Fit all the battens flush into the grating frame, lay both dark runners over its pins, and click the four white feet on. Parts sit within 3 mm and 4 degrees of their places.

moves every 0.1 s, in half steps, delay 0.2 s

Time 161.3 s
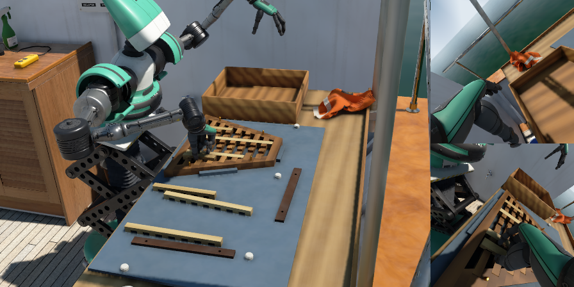C528 R478692593493600499530503595003t515533625i522568625m506534576r488568622l481533563e398649545 L549642752500600501405500532096t515512623i521394624m504394625r488393622l472396602e473651788

R516478499504500499500t500502500
R540482498512500498500t501501500e535492499
R562492495518498498500t502500500
R568498492520498498500r500501500
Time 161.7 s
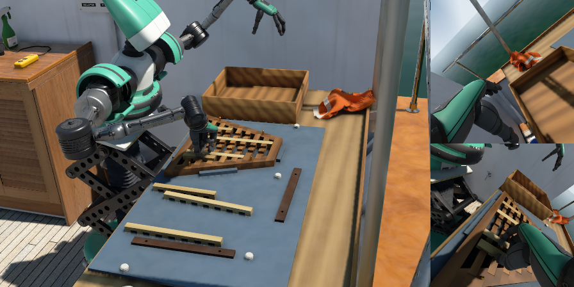C528 R483689593494600504529498596002t515535625i522568625m506534576r488568622l481533563e401649545 L549642752500600501405500532096t515512623i521394624m504394625r488393622l472396602e473651788

R562504493518500498500t501500500i499500500
R542512495512500498500
R520518498505500497500
R504512501
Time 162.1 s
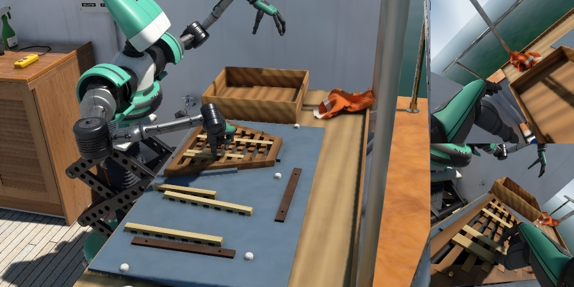C528 R495690592495599516528486595002t516535625i521568625m506534576r488569622l481533563e412650546 L550642752500600501405500532096t515512623i521394624m504394625r488393622l472396602e473651788

R496504501502500500500
R492500502
R492500502
R495500503
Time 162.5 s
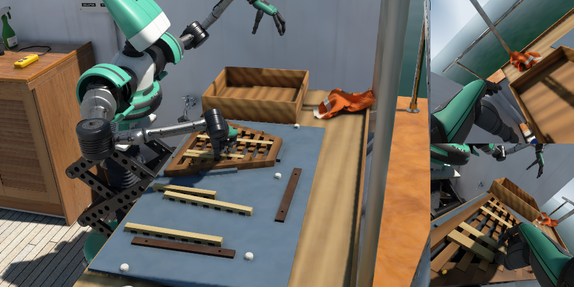C528 R495692592495598518528484595002t516535625i521568625m506534576r488569622l481533563e412651546 L549642752500600501405500532096t515512623i521394624m504394625r488393622l472396602e473651788

R495498503
R500498500
R505498497
R505498497
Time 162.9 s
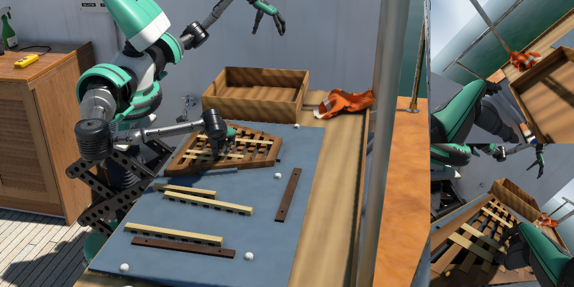C528 R495691593496598518528484595002t516535625i521568625m506534576r488569622l481533563e411651545 L549642752500600501405500532096t515512623i521394624m504394625r488393622l472396602e473651788

hold
hold
hold
R500484500
R500472500500502500500
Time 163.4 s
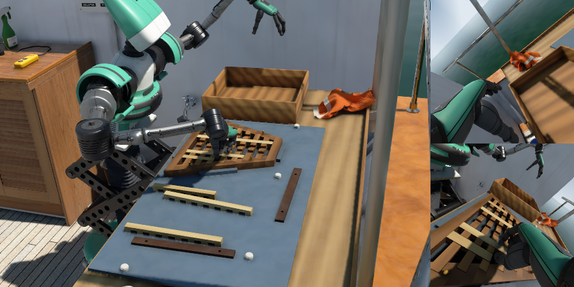C528 R495691592495598518528484595002t516535625i521568625m506534576r488569622l481533563e412651546 L549642752500600501405500532096t515512623i521394624m504394625r488393622l472396602e473651788

R498472492498514500500
R497482484498526502500
R495492478500532502500
R495498477500536502500
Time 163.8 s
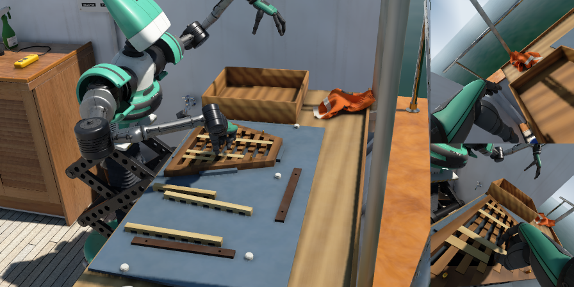C528 R495687591496598517535485593002t516535625i521568625m506534576r488569622l481533563e409649545 L550642752500600501405500532096t515512623i521394624m504394625r488393622l472396602e473651788

R495500477500538502500
R495498478500538500500
R495498477498538500500
R495500477498536502500
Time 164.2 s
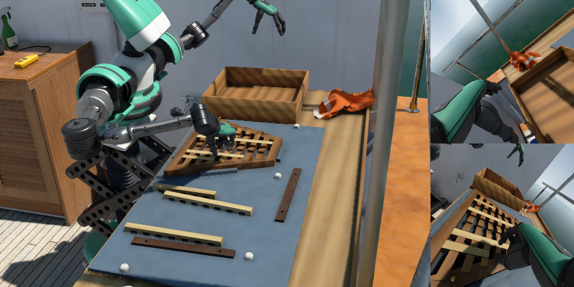C528 R495686586499598518559485580002t516535625i521568625m506534576r488569622l481533563e399649545 L550642752500600501405500532096t515512623i521394624m504394625r488393622l472396602e473651788

R495500477500536502500
R495500478500538502500
R495498478498538502500
R495498477498536502500
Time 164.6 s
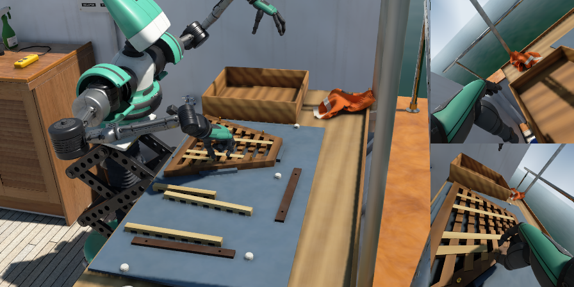C528 R494686581503598518579487560002t516535625i521568625m506534576r488569622l481533563e391649546 L550642752500600501405500532096t515512623i521394624m504394625r488393622l472396602e473651788

R495500477498536502500
R495500477500538502500
R495500478500538500500
R495500478498538500500
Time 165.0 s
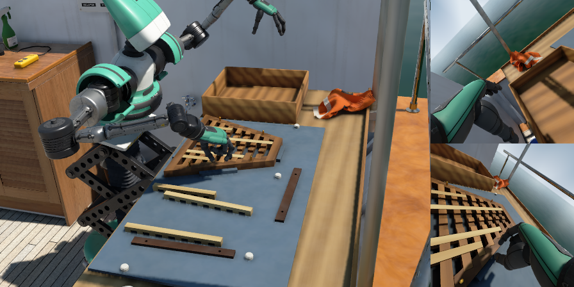C528 R493686576506599516592489537002t516535625i521568625m506534576r488569622l481533563e385649547 L549642752500600501405500532096t515512623i521394624m504394625r488393622l472396602e473651788

R495498477498538502500
R495498477500538502500
R495500478500536502500
R497500478500536502500
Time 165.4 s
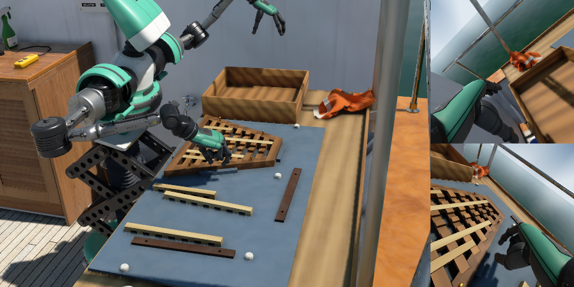C528 R492686571509599514599490509002t516535625i521568625m506534576r488569622l481533563e380648549 L549642752500600501405500532096t515512623i521394624m504394625r488393622l472396602e473651788

R497498476500538502500
R495498477500538502500
R495500478500538502500
R495500478500538500500
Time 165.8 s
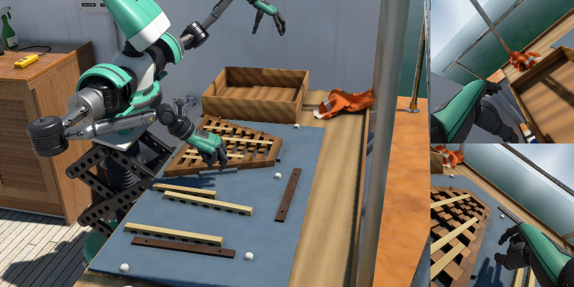C528 R492686566511599512598491481002t516535625i521568625m506534576r488569622l481533563e378648549 L550642752500600501405500532096t515512623i521394624m504394625r488393622l472396602e473651788

R495500478500538500500
R495498477500538502500
R497498476500536502500
R497500478500536500500
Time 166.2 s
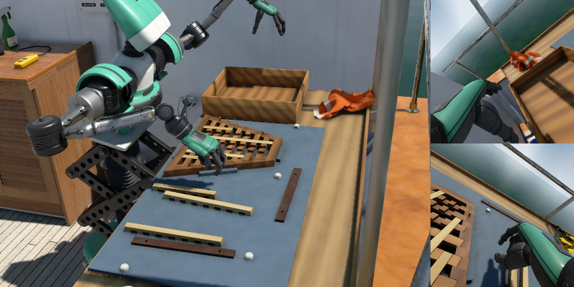C528 R491686561514599509589492454002t516535625i521568625m506534576r488569622l481533563e379648549 L549642752500600501405500532096t515512623i521394624m504394625r488393622l472396602e473651788

R495500478502538500500
R495500478502538502500
R497498476500538502500
R497498476500536502500
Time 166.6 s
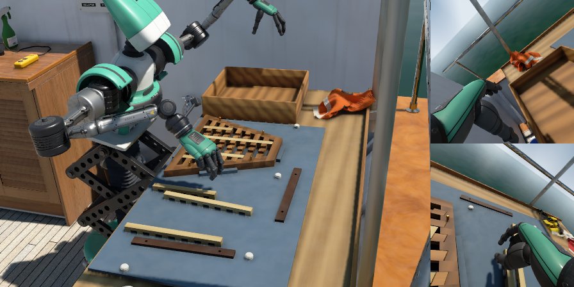C528 R490686556515599506573493432002t516535625i521568625m506534576r488569622l481533563e382648548 L549642752500600501405500532096t515512623i521394624m504394625r488393622l472396602e473651788

R497500478502536500500
R495500478502538500500
R495498478500538502500
R495500478502538502500
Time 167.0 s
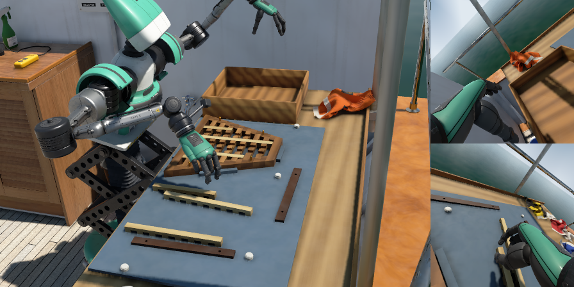C528 R489686551516599504551495414002t516535625i521568625m506534576r488569622l481533563e386649547 L550642752500600501405500532096t515512623i521394624m504394625r488393622l472396602e473651788

R497500476502536502500e527498492
R497500476502536502500e527496494
R495498477500538500500e532494495
R495500478500538500500
